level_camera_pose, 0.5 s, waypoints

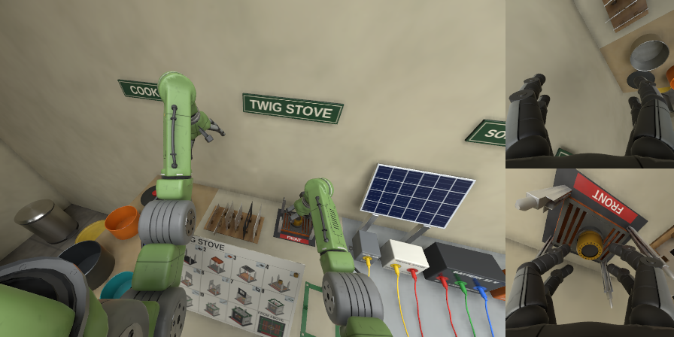R 209 718 473, -7 97 24, -96 0 -26, 56, tips 18 -36 147, 18 36 146, -18 36 146, -18 -36 146. L -181 383 565, 1 89 46, -75 30 -58, 126, tips 18 74 147, 18 -74 147, -18 -74 147, -18 74 147. Base. Camera 812, 0 67 74, 100 0 0
R552680368493597524404500474056t500500500i500500500m500500500r500500500 L455596391501589546425530442126t500500500i500500500m500500500r500500500 B500500500

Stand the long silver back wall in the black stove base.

R552665368493597524404500474056r500499500
